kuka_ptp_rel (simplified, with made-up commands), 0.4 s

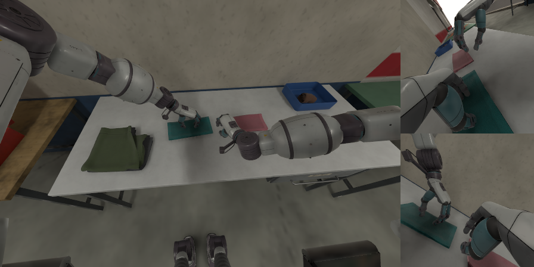R joints 95 58 -121 130 -17 -65 112, 594 -162 904, 46 11 -88, 88 8 47, 22, tips 21 37 153, 30 79 154, 5 79 154. L joints 117 18 -146 86 5 20 81, 689 5 831, 0 -2 -100, -10 99 -2, 50, tips 22 -23 153, 30 -93 154, 6 -93 154. Torso joints 522. Base. Head -6 54. Camera 157 -7 1486, 58 -6 -81, -10 -100 0

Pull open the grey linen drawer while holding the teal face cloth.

L: PTP_REL {A1 -0.80, A2 -0.07, A3 0.18, A4 -0.59, A5 -0.07, A6 -0.07, A7 -0.30}
L: GRIP(49.7)
